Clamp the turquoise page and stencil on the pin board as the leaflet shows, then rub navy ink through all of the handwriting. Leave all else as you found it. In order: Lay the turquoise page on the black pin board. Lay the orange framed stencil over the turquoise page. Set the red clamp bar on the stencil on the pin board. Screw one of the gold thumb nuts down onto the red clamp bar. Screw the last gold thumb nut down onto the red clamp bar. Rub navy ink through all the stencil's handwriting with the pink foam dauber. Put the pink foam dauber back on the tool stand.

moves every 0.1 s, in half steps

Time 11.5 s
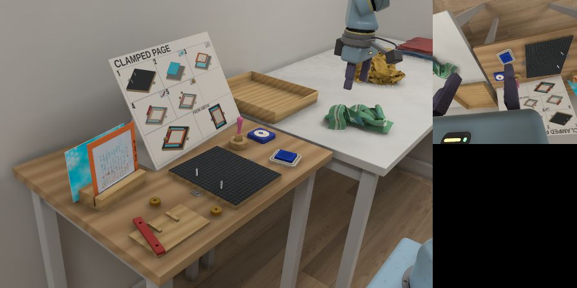C528 R581580482500600500435500424072e597495410

R500500500500500500460
R487504498502500501460
R469512496502498504460
R442524493505498508460
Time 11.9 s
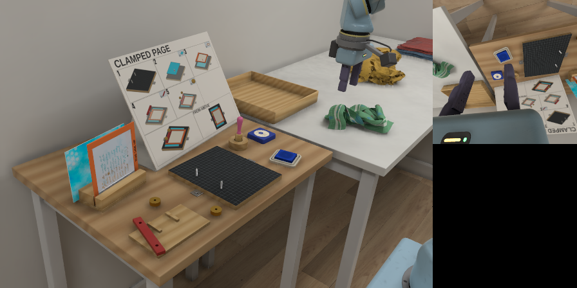C528 R577582482498600501436500423042e596495410

R416534490508498510460
R401538487508496510465
R398538488507496512500
R400538489508496513500
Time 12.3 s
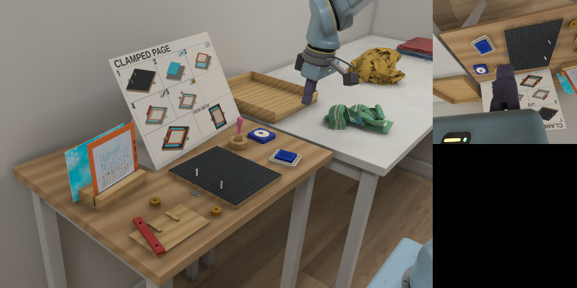C528 R558589480491599506437499422000e590497412

R401538487508496513500
R401540487508496513500
R400540489508496513500
R400538489508496513500
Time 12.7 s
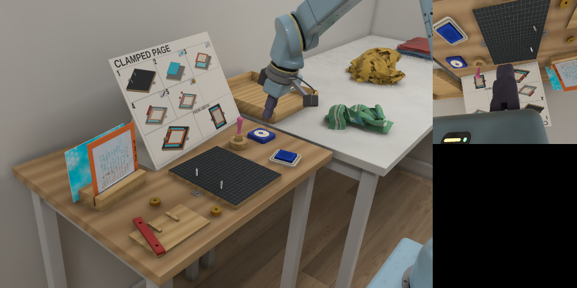C528 R534599477481597513440499420000e581500416

R401538487510496514500
R400540489510498514500
R400540489508496513500
R401538490508496513500
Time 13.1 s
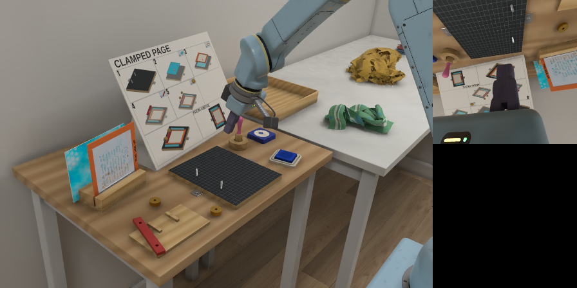C528 R512608475472594518443499418000e570506419

R400538489508496513500
R401538490508496513500
R401540490510496514500
R400542492510496514500
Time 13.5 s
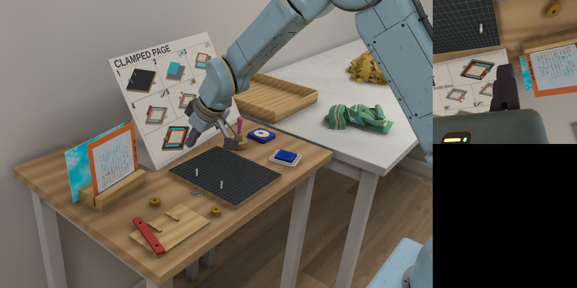C528 R493615473463590523445499416000e557514422

R400542492508496513500
R403544494508496513500
R408546497510496514500
R423544500510498511500
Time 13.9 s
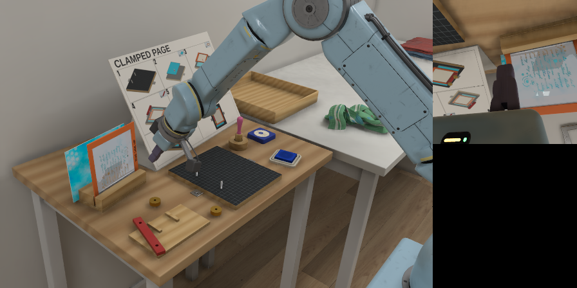C528 R469626472453584528448499415000e544526424

R447536504506498509500
R472524506
R490514505
R497508501
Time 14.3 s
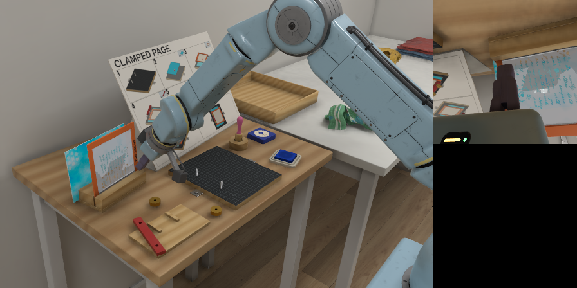C528 R464631472451582529449500414000e538533425

R500504500
R502504501
hold
hold
R499500502
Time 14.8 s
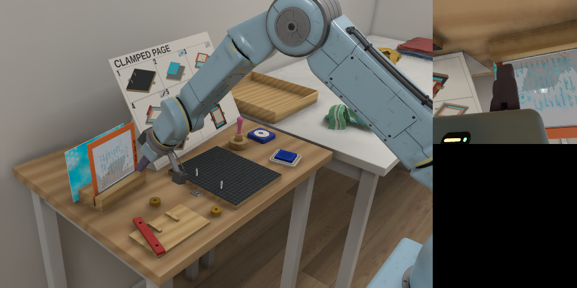C528 R464632472451582529449500414000e538533426

R490508512502498501500
R484516521502496501500
R488518518
R496512507
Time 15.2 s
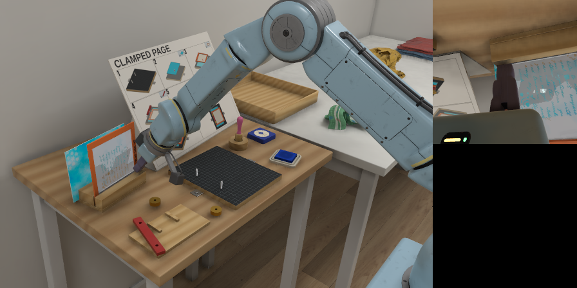C528 R462634476450582529450500413000e537537429

R498510499
R501510498
R508510496500506500500
R514510493498512499500
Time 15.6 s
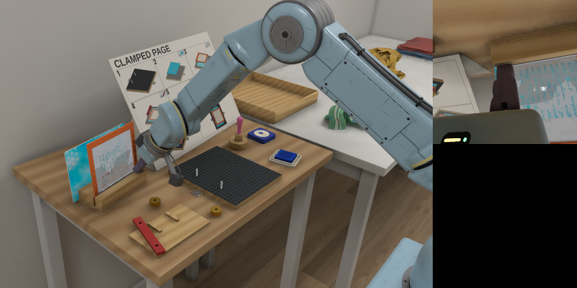C528 R462635475450581530449500414000e536537428

R520510487499516497500
R522510485499518497500
R523510484498520499500
R523510484498520499500
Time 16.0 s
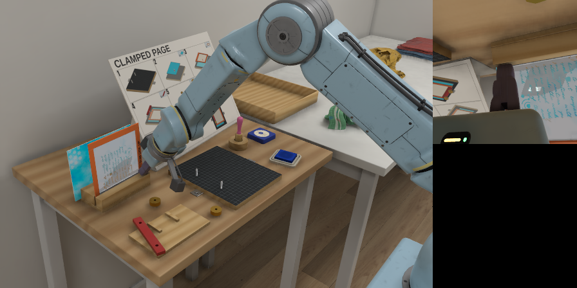C528 R465635473453581536440500420000e534535420

R520510484498518496500
R516510487498516496500
R509510489
hold
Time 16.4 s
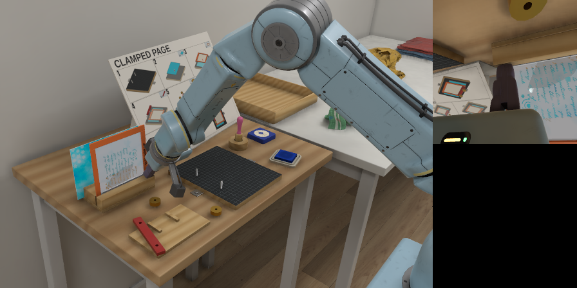C528 R469635471458581541430500429000e531534412

hold
R502500497
R505490496498500499513
R511466490497502501500
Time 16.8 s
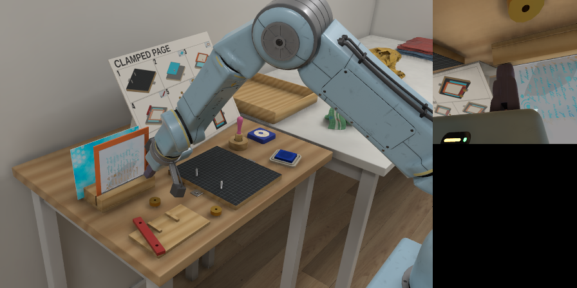C528 R469634470459582540430500428000e532533412

R517448485493506500500
R517444482486514500500
R513446484480522501500
R509448489476526501500
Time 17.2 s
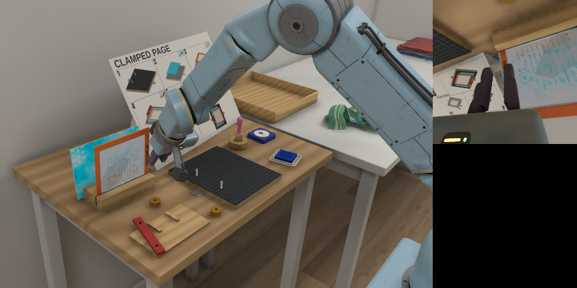C528 R473622467462585536423493436019e536525406

R507452493477526499500
R503454495474526500500
R501458496474526500500
R497460501476526501500
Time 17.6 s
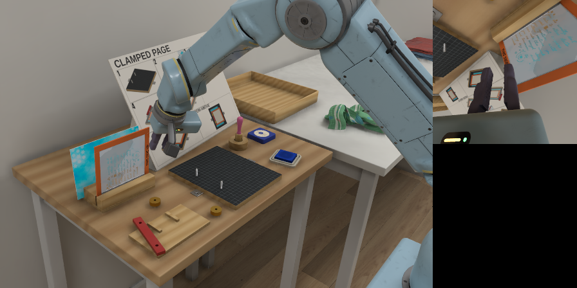C528 R474612465468591527412482455019e538522402

R493462500476526501500
R491464503476526501500
R486466507474526500500e491512511
R482470510473526501500e486520517
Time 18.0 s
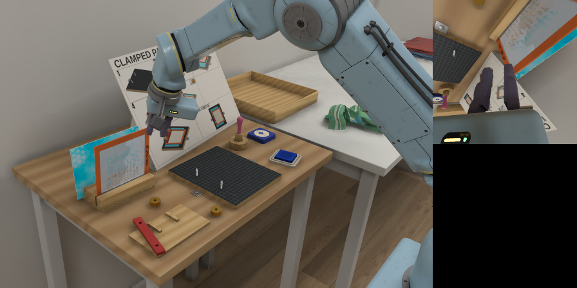C528 R472605466472594517406476475019e537524403

R478474512475524502500
R473474516476526501500
R470478516476526501500
R468482520473526501500
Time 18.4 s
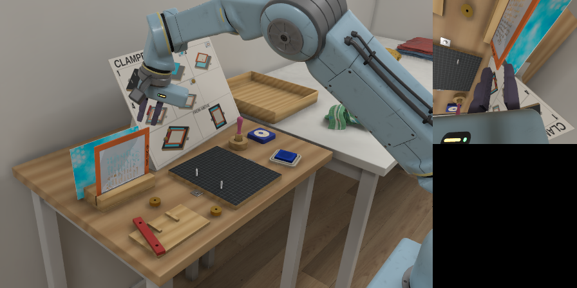C528 R466598469473596503404473502019e534530409

R468486520475526502500
R469490518476526501500
R471496515476526501500
R474500514475526502500
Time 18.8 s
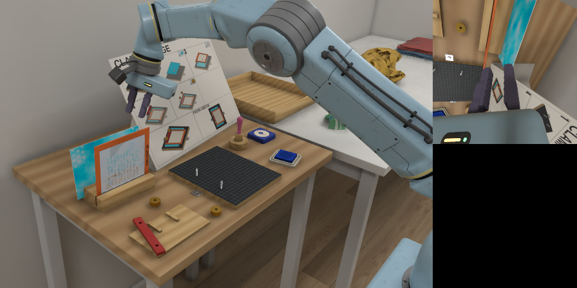C528 R460596473472596492406474523019e530539419

R474504514473526501500
R478510512476526501500
R481514511476526501500
R483518508475526502500
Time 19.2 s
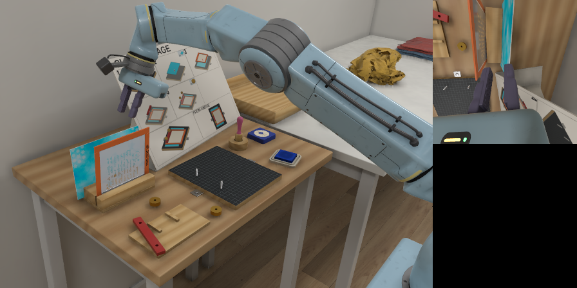C528 R454598476468592478415481549019e529550429

R485522509476526501500
R487522506478524500500
R491522503483520501500
R494518501487512501500
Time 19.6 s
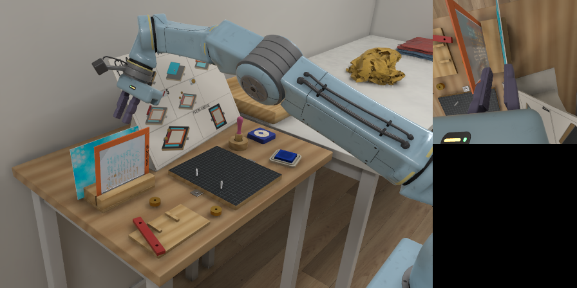C528 R452603477463588470425490566019e528557434

R497510501492508502500
hold
hold
R498500499
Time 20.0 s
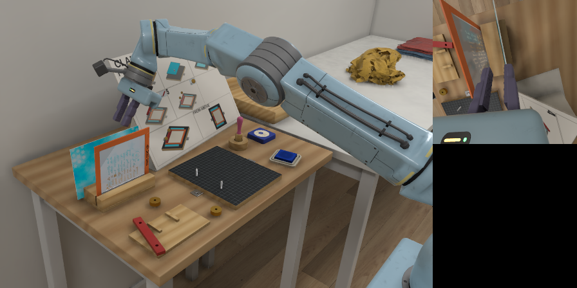C528 R451604477461586468428492569019e528558435

hold
R499504502
R496518509500498500500
R492536516500496500500
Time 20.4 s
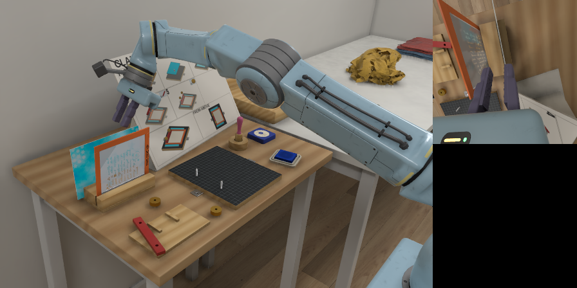C528 R451605478461586468427492568019e528560436

R491548513498498499500
R498550503497500498500
R503538495497500498500
R509526489498498496500
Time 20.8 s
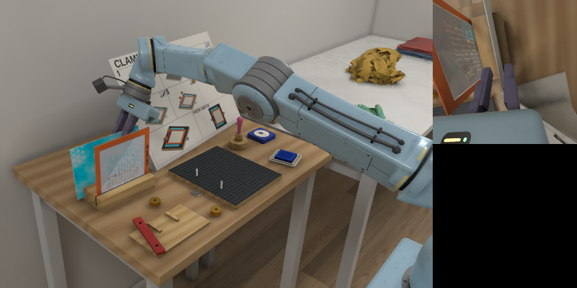C528 R450615479462586466426494567019e527568439

R516512487498500496500
R516504487498500496500
R510498492
R502502497498500499500
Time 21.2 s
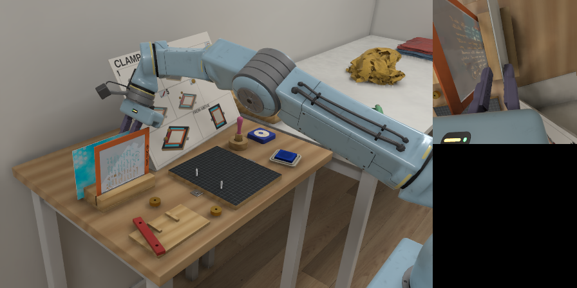C528 R453617477465587465426497567019e527563436

R500500500
R500500500500500500481
hold
hold
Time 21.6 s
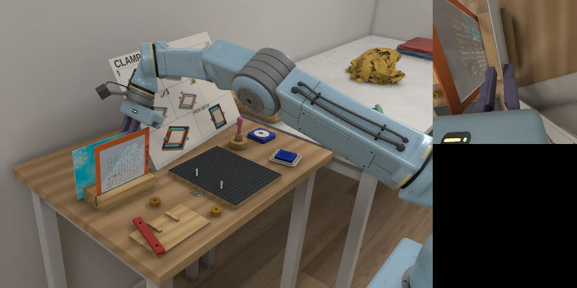C528 R453617477465587465426497567007e527563436

hold
hold
hold
hold
hold
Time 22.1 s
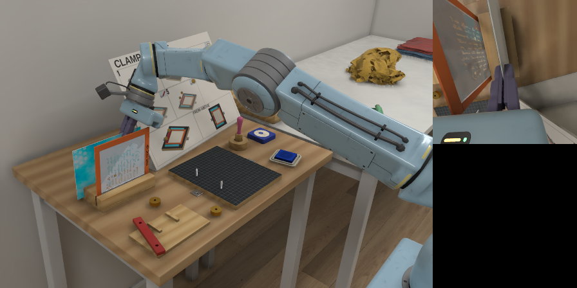C528 R453617477465587465426497567000e527563436

R502474501
R502450501
R508440505496506499500
R513450513488512500500
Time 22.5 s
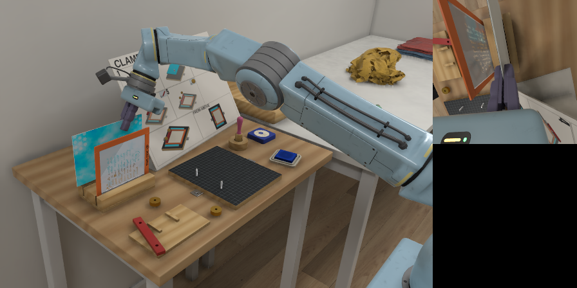C528 R454607477464586464428499570000e528560437

R526460526482518502500
R537472534476524501500
R544482538474526500500
R547488541474526500500
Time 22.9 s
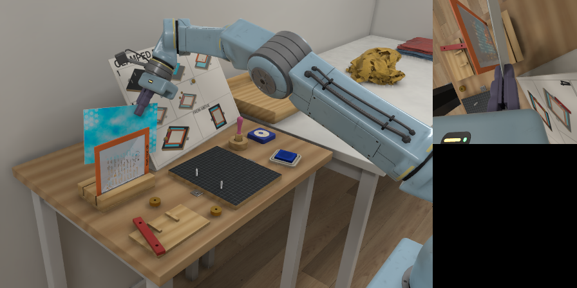C528 R462602485456579457442512580000e534556442

R553494544473528501500
R555498543473528501500e525486524
R556502539472526499500
R556504534472526499500
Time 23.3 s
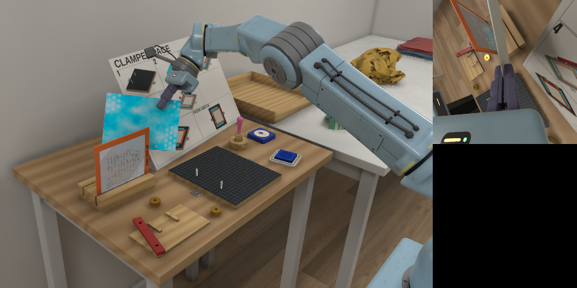C528 R474601493446569451459529586000e540553447

R555508529474526500500
R557510523472526499500
R557512516471524500500
R558514510471524500500
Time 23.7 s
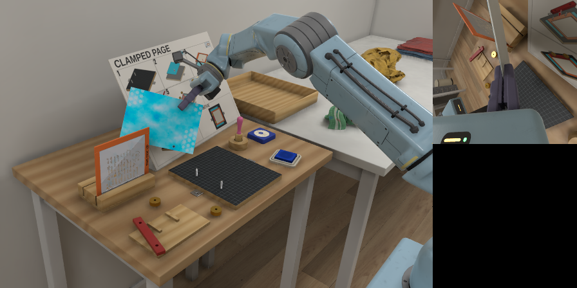C528 R487604498436558449476548585000e546549451

R558516502472524499500
R557516497471524497500
R560520492471524497500
R561522490471522497500
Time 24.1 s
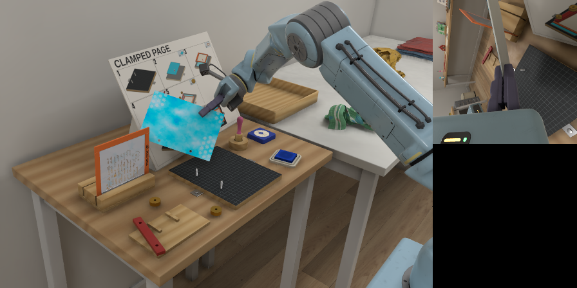C528 R500608496428548450491565575000e551544452

R560524485469522499500
R560526482469524499500
R558524481471524497500
R557526482471522497500
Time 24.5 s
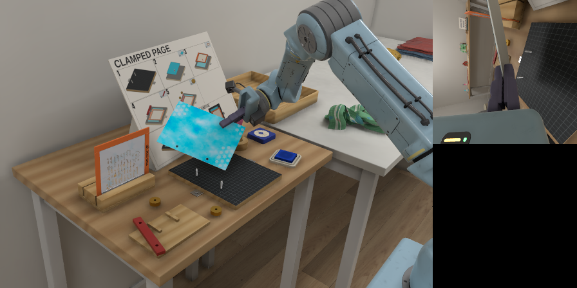C528 R513613492420538454504581559000e556541453

R553528482469522499500
R550528482469524499500e511506512
R542528487471522497500
R533528490473520497500
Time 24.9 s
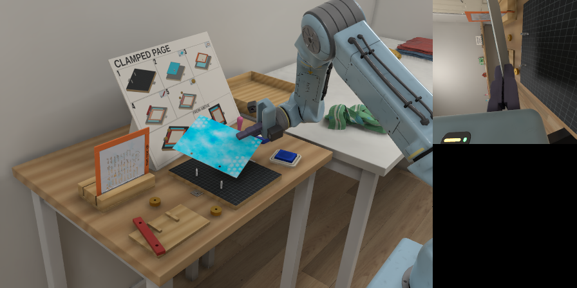C528 R522619489412529461513592538000e559542456

R526526493477518499500
R518522495481516500500
R509520497484512499500
R506518499488510500500
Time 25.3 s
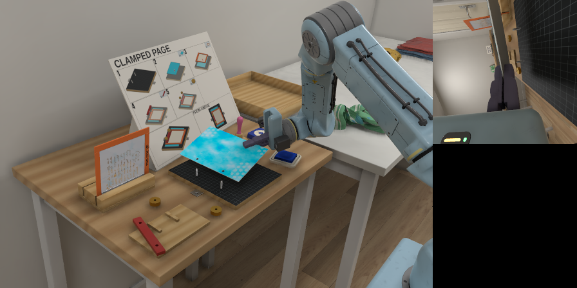C528 R526624488409524467517596523000e559545459

R502514501493506500500
R500512500
R500510500
hold
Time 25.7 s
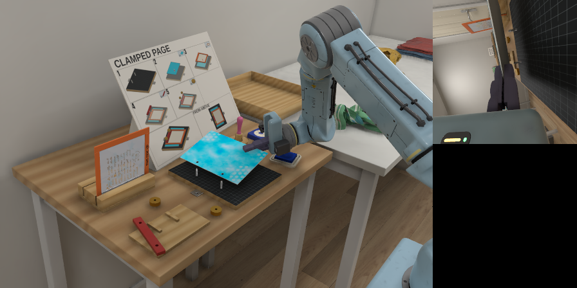C528 R526626488408524469518596521000e559547460

R500502500
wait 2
R499502490500502500500
R499504483503504499500
R499506487
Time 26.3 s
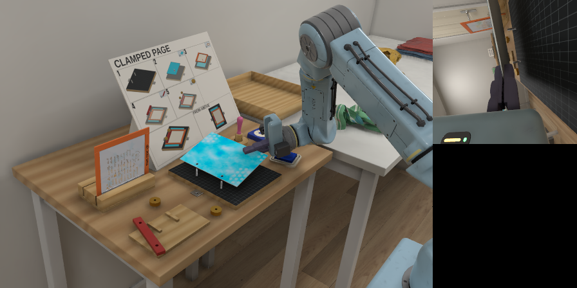C528 R526627487408524470518596521000e558546459

R501508496
R500510500
R500508500
R500508500
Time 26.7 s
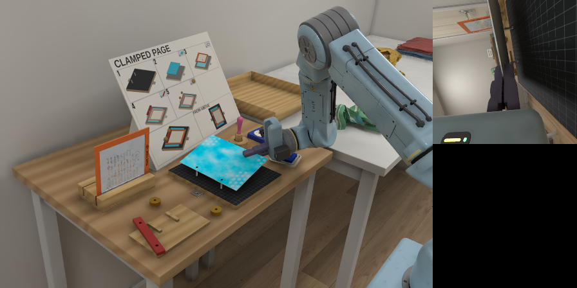C528 R526629485408524470518596522000e558548459

R500510500
R500512500
R500514500
R500516500
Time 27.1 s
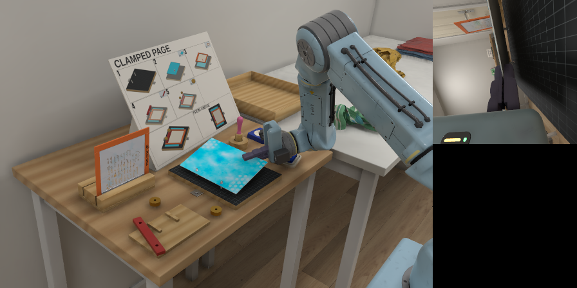C528 R526631486408524470518596522000e558550460

R500516500500500500516
R500510500
hold
hold
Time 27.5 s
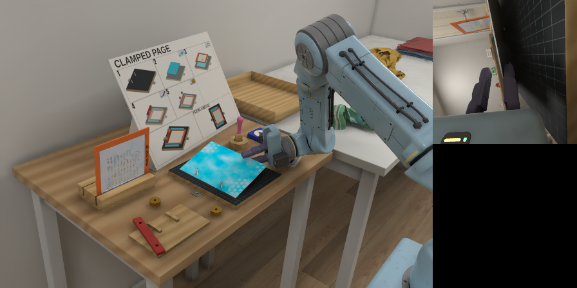C528 R526634485408524470518596522022e558551461

hold
hold
R502504504505500496500
R506508506511500490500
R510512511516500487500
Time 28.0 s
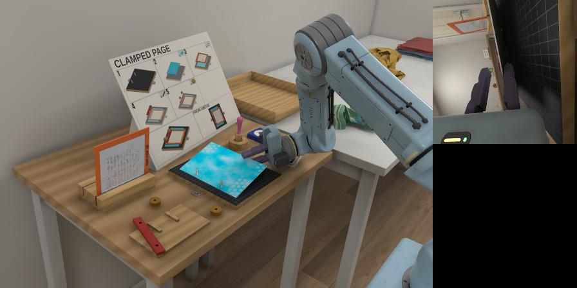C528 R527634486409529471521594525022e556551460

R513516516521500483500
R519514522521498483500
R520508525519498486500
R518500524517496489500
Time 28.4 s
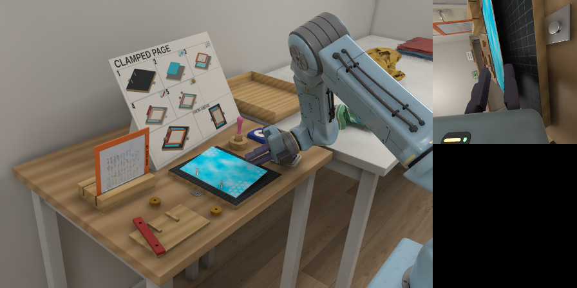C528 R530637491413543476532587539022e554550458

R511488517517490492500
R497476505519480496500
R482468495522474500500
R466462487523470501500
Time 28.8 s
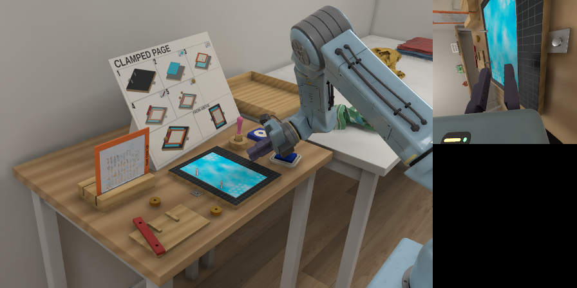C528 R530633492418549472528579555022e554546455

R454460482522468500500
R447460479521468502500
R442460476522470503500
R435456474522470503500e474478456
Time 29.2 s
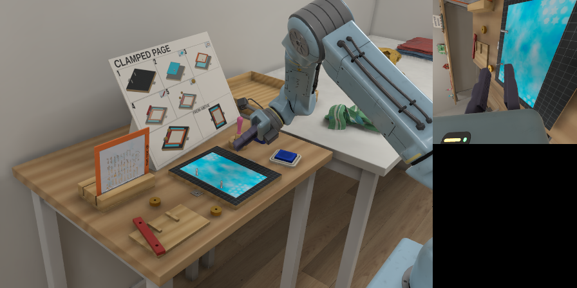C528 R519624488425554462513568572022e551540448

R432458472523470501500
R426458471523470501500
R424456470522470503500
R422456470522468503500
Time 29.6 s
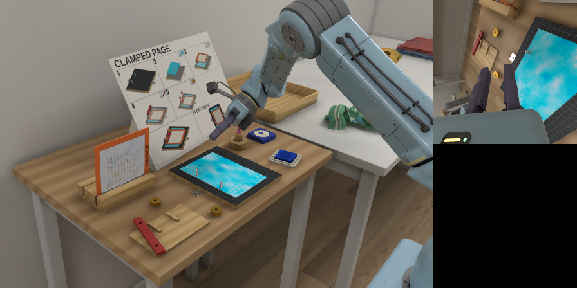C528 R503615482434561456494554584022e545536439

R423458468521468502500
R424460470521470501500
R423460471522470503500
R428462472522470503500
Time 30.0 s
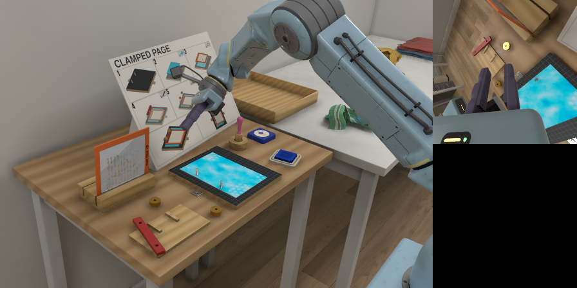C528 R486606476445568452473540587022e541535432

R430466471522470503500
R435470474522470503500
R439474477522470503500
R444478480522470503500
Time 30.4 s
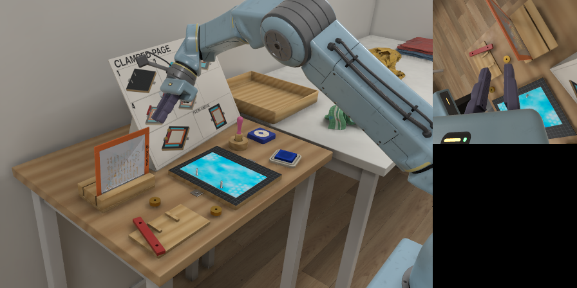C528 R472599470455575452452525584022e536537428

R450482482522470503500
R460490484522470503500
R466496487522470503500
R475502491521474501500
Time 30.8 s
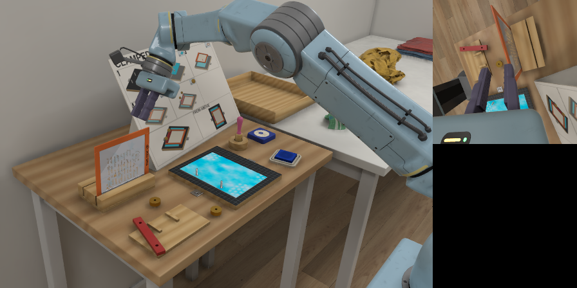C528 R464596467463582456436512576022e532542427

R486508496518478502500
R495508497512484500500
R498506499507490500500
R499504502
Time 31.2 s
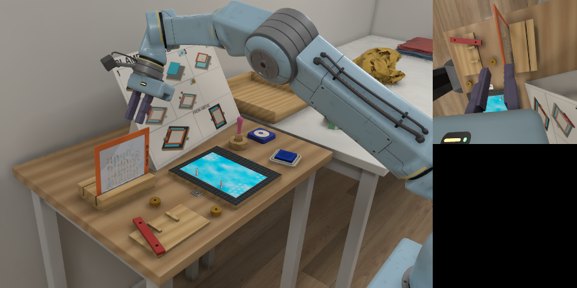C528 R461598466469586460425504566022e531544426

R500502500502498501500
hold
hold
R503518507498504499497
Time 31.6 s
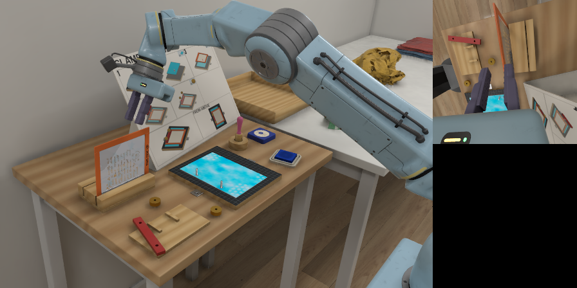C528 R461598466469587461424503565022e531544426

R505536510498506499500
R504544508e491512496
R502538501500502500500
R502530497
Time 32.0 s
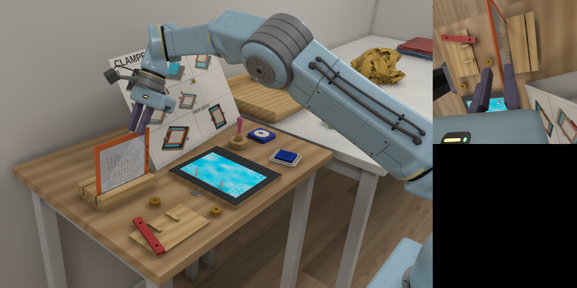C528 R461605468469586461426504567019e529546426

R506522494
R507510493
R506504494
hold
